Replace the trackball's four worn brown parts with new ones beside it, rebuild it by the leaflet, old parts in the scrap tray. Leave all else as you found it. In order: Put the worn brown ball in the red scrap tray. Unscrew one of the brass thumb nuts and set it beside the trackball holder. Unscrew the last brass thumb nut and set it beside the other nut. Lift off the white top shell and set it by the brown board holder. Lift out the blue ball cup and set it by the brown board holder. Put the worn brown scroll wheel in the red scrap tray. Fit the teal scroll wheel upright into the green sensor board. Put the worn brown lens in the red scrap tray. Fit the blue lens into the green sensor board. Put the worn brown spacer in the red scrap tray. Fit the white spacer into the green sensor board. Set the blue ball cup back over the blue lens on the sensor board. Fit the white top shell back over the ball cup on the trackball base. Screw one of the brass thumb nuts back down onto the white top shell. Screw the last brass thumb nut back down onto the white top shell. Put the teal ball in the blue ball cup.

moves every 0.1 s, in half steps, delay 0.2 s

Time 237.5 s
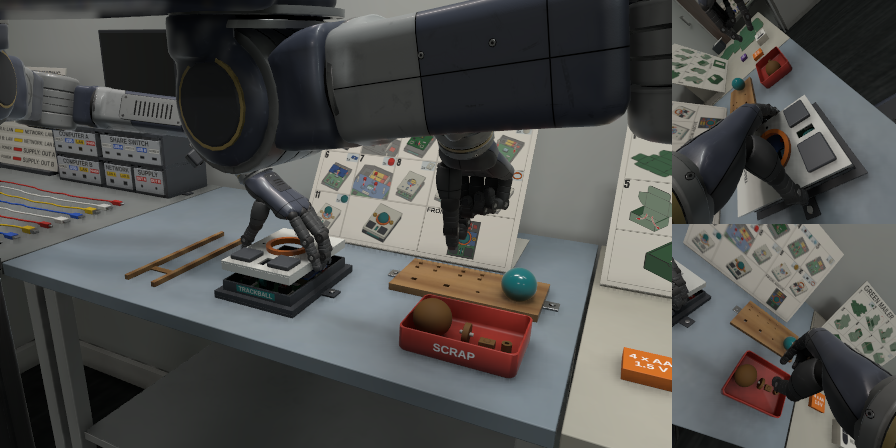C518 R538555413500600500548500588012t515528624i515566626m506544574r490540566l479539559e543497312 L479582454500600495412502548096t515523617i521384619m503386621r487386618l472395602e381523481

L498514499t500499500i500501500m500501500r500501500e500502500
L499510498t499501500i500499500m500499500r500499499l500499499
Lt499502498i500498498m500498498r500497498l500498498
L498500499t499504498i500497498m500497498r500496498l500496497
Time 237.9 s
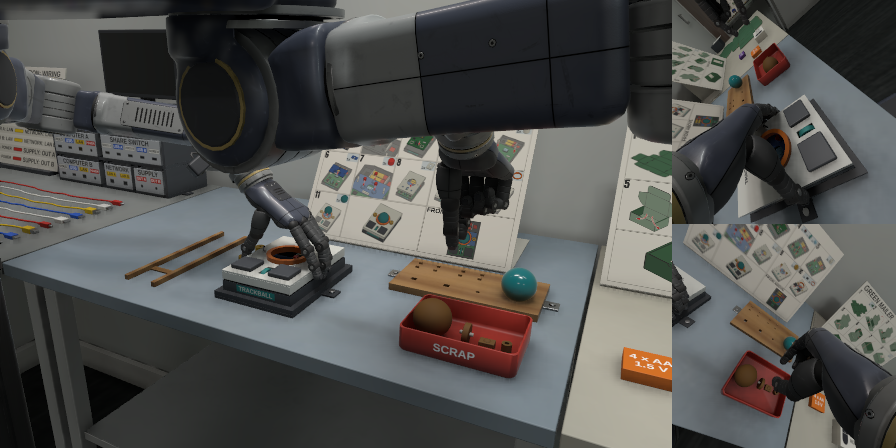C518 R538555413500600500548500588012t515528624i515566626m506544574r490540566l479539559e543497312 L479585454500600495412502547096t516523617i521382618m503385621r487386617l472395602e381524481

Lt500504497i500497497m500496497r500495497l500495497
Lt498506496i500494495m500493495r500493495l499488491
Lt500503497i500497497
Lt500500499l500493494
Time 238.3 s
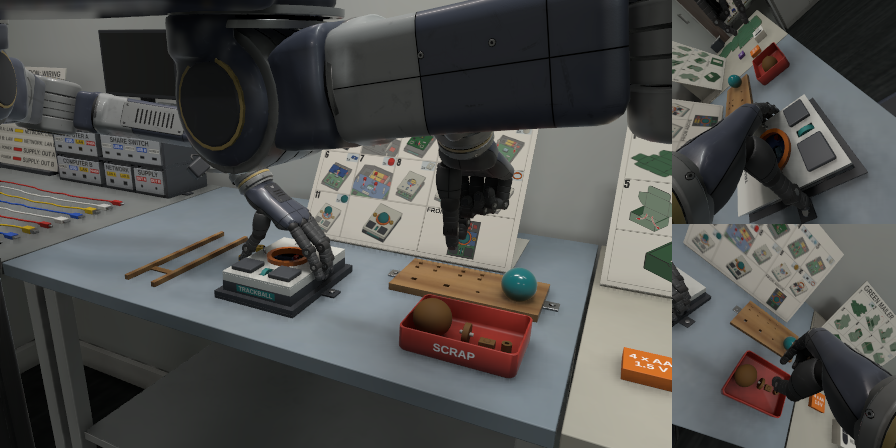C518 R538555413500600500548500588012t515528624i515566626m506544574r490540566l479539559e543497312 L479586454500600495412502547096t515528614i521379616m503382619r487381615l472390598e381524481

L496498499i500501500l500497497
L496486499
L499472498
L499454498
